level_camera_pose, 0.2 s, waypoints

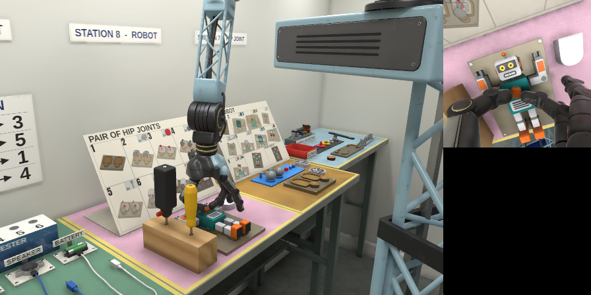R -37 456 970, 0 100 7, 87 -4 49, 14, tips 0 -21 158, 30 95 176, 0 16 161, -30 96 176. Camera 510, 0 27 96, 100 -1 0
R491614492500600507587496549014t500500500i500500500m500500500r500500500

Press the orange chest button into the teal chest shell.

R491615492501600506587496548000t500506497m500492496
